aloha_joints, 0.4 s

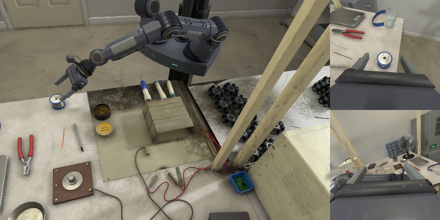R joints 17 -18 -9 117 74 59 85, 417 -254 427, 79 61 -7, 59 -78 -22, 110. L joints -30 81 7 46 116 -14 42, 709 -239 82, 69 -47 -56, -56 -83 0, 92. Torso joints 425. Camera 1141 416 798, -61 -24 -75, -47 88 11
[-0.516, 1.405, 0.116, 0.804, 2.033, -0.243, 0.738, 0.84, 0.288, -0.313, -0.165, 2.041, 1.290, 1.025, 1.487, 1.00, 0.425]

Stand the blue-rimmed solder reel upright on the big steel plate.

[-0.465, 1.634, 0.303, 0.493, 2.068, -0.316, 0.490, 0.84, 0.288, -0.313, -0.165, 2.042, 1.290, 1.025, 1.487, 1.00, 0.425]
